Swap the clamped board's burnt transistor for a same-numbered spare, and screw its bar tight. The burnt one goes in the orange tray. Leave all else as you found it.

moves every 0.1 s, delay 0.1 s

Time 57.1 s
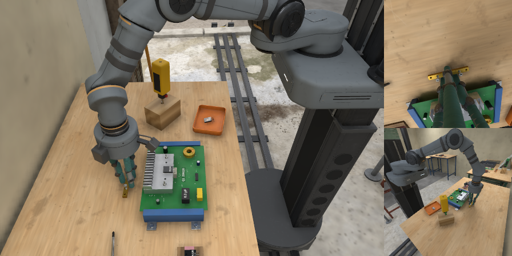C543 R457659370500600500450500586020e492541389

hold
hold
R501500501
R503499503
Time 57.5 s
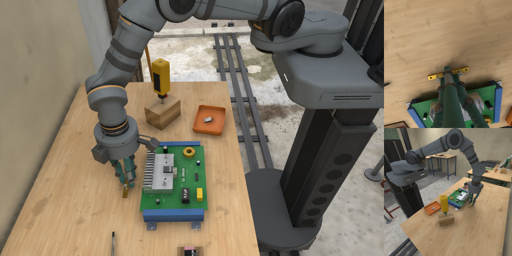C543 R457659370500600500449500586019e492541389

R502498502
R500496500
R500492500
R500489500
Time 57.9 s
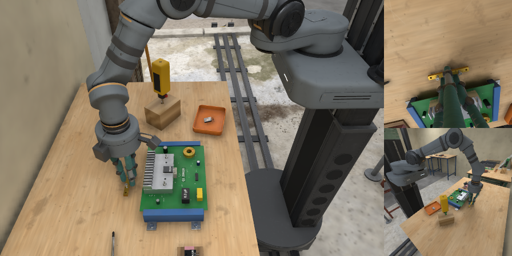C543 R457657371500600500450500586019e493539389

R501484500
R501478500
R504473500
R510471500
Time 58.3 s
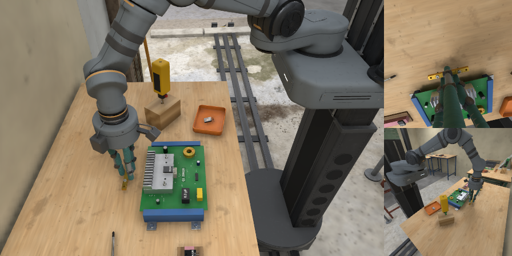C543 R458647371500600500449500586019e495532391

R523474500
R535479500
R541483499
R542485499501499499500
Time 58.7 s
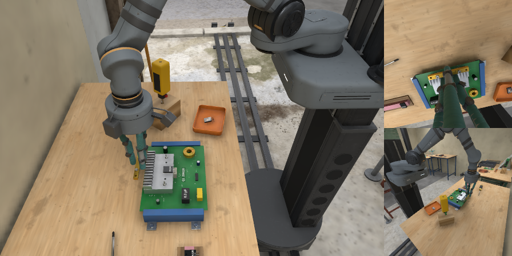C543 R471637371499600499450500586019e505519391

R536492500
R527500500
R516510500
R507516499
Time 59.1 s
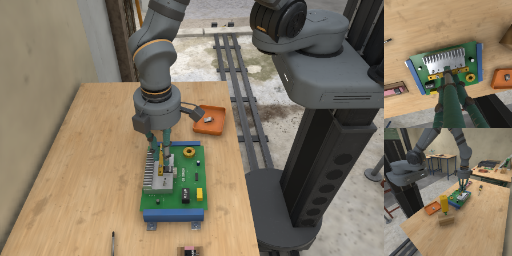C543 R484637371500600500449500586019e511514390

R503512500
R501504500
hold
hold
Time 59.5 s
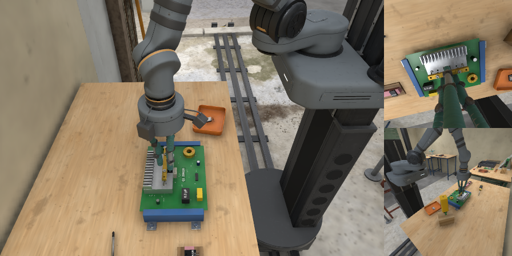C543 R485640371500600500449500586019e510516388

hold
R499504499
R499507499
R499507499
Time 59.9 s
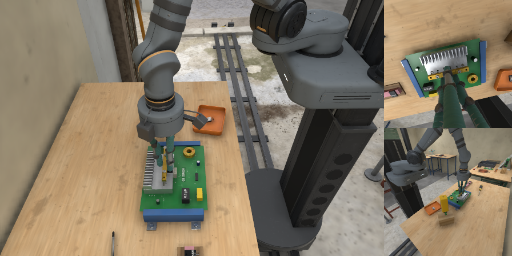C543 R484642370500600500449500586019e509517388

R499505499
R500503500
R501502501
R501502501
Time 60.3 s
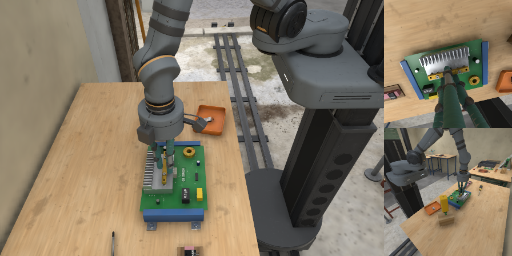C543 R484643370500600500449500586019e508518387

R500503501
R499504500
R499504499
R499503499
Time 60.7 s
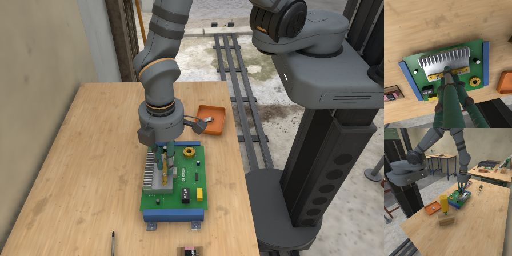C543 R484645370500600500449500586019e508519387

hold
hold
R500500500
hold
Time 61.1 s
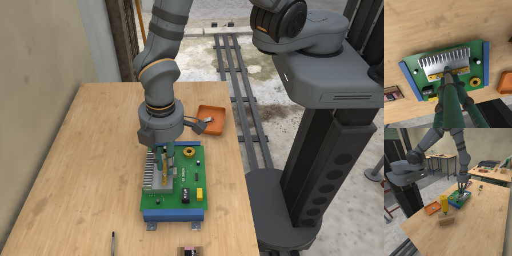C543 R484645370500600500449500586019e508519387

hold
hold
R500501500500500500513
hold
hold
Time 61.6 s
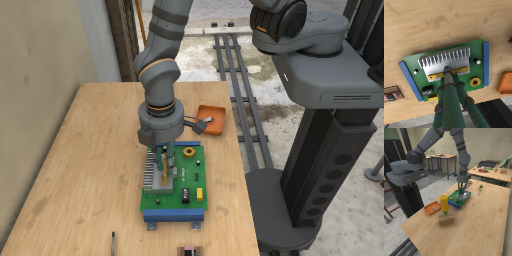C543 R484645370500600500449500586024e508520387

hold
hold
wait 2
R499499500
R500496500
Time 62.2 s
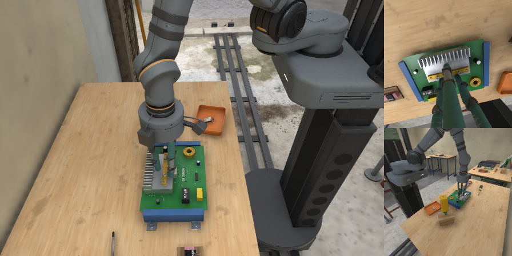C543 R484645370500600500449500586033e508519387

R500492500
R500489500
R500487500
R500488500
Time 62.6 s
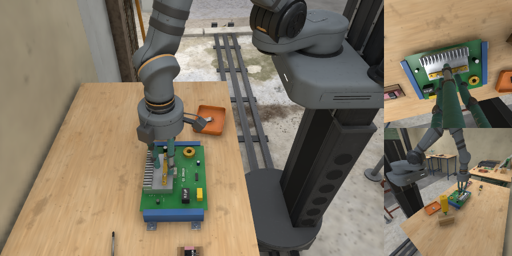C543 R484641370500600500449500586033e510516388

hold
hold
R500500499
hold
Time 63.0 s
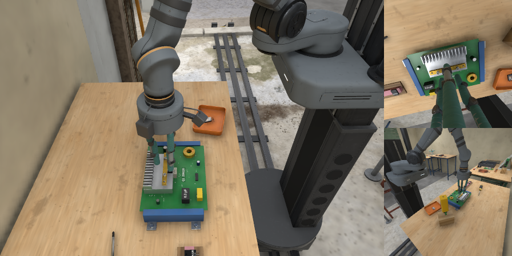C543 R484639370500600500449500586033e510516389

R500498503500501500540
R499493512500502500540
R498487522500503500540
R497481532500505500540
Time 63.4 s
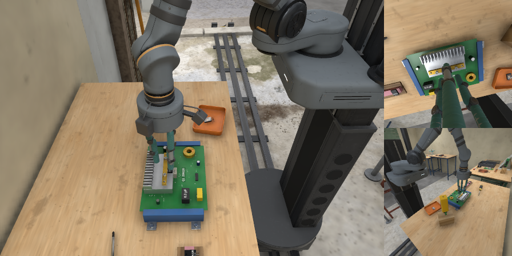C543 R484636374500600500451500587042e511513393

R497477538500506500540
R497475542500506500537
R497475543500506499500
R497475543500506499500
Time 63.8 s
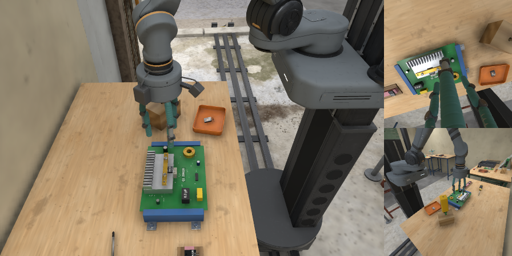C543 R482626391499600500459500591077e516504408

R497474544501507499500
R496474544501507500500
R496474543501507500500
R497474543501506499500
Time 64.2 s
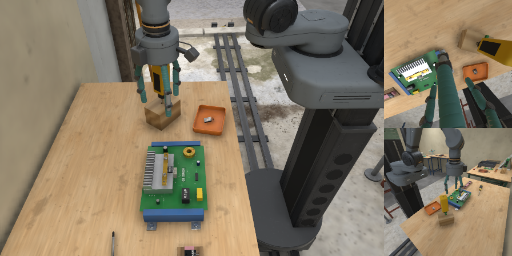C543 R481614410499600500468500595092e523499423

R496474543500506499500
R496475543500507500500
R497477540501507500500
R497480534501505499500
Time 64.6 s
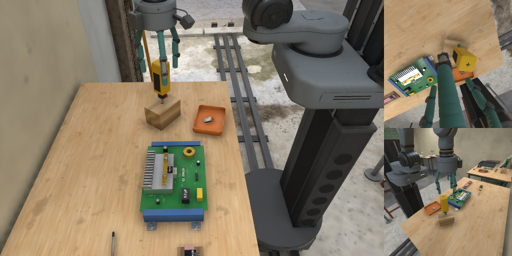C543 R479603429499600499478501597092e529496434

R498488526500504499500
R498500517501504500500
R499507508501503500500
R500506502
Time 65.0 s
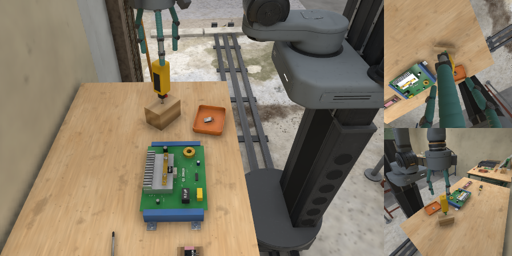C543 R478600439500600500484500599092e529496438

hold
hold
R500510500
R500523500
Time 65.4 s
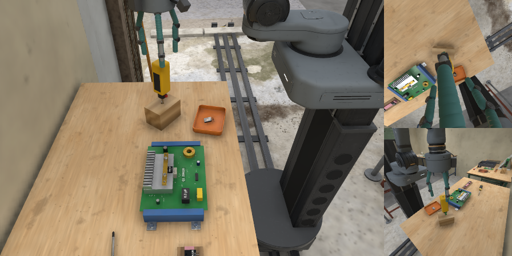C543 R478601439500600500484500599092e528496438

R501536500500499500500
R501544500
R501548500
R501546500
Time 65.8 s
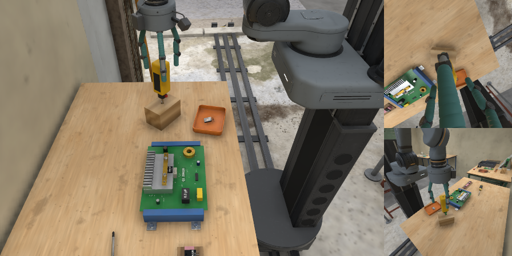C543 R479618439501600500484500599092e516501438

R501538500
R501527500
R500514500
hold
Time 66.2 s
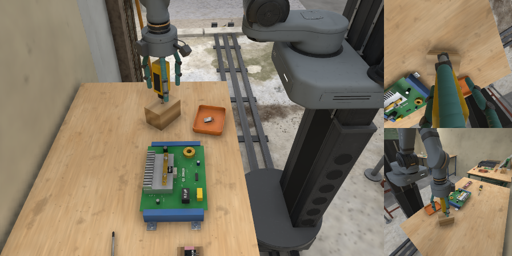C543 R479633439500600500483500599092e506507438

hold
hold
R500501500500500500460
R500501500500500500460
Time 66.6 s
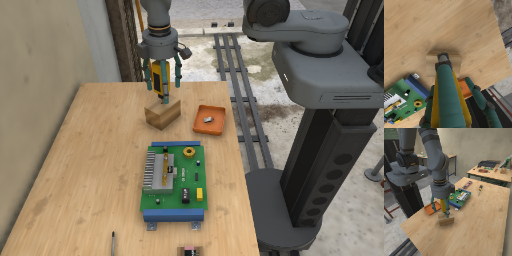C543 R479633439500600500483500599092e506507438

R500501500500500500460
R500500500500500500460
R500500500500500500460
R500500500500500500460
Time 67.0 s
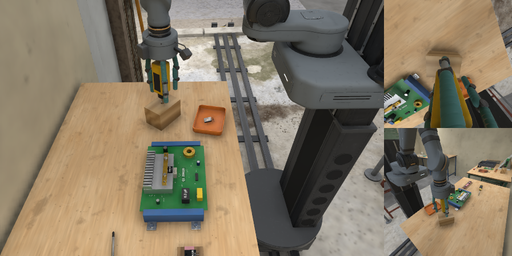C543 R479633439500600500483500599063e506507438

R501500500500500500490
R501501501500500500460
R501501501500500499490
R500501501500500499490
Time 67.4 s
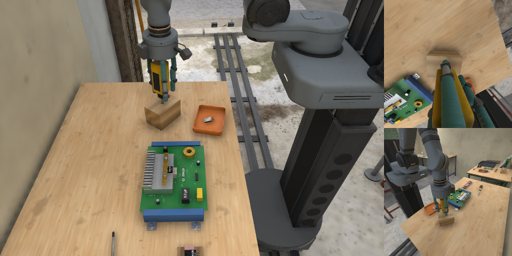C543 R479633439500600500483500599052e506507438

R501501501501500500490
hold
hold
R500501501500500499500
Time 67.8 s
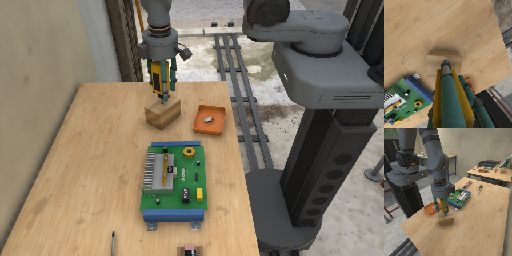C543 R479633439499600500483500599051e506507438

R501495501
R501484501
R501469501
R501459500
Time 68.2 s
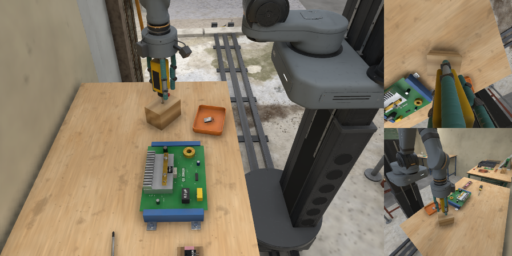C543 R479629439500600500483500599051e512504438

R501458499
R500465498
R500477490
R501490479
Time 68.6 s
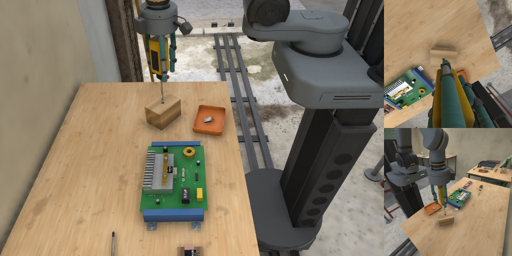C543 R479612439500600500483500599051e523498437

R502498466
R504501455
R505501448
R505501446500500500500
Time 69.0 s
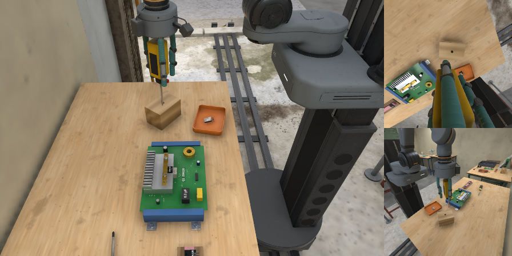C543 R481612422501600501483499599051e524498426

R504501446
R504501446500500499500
R505501447
R505501448
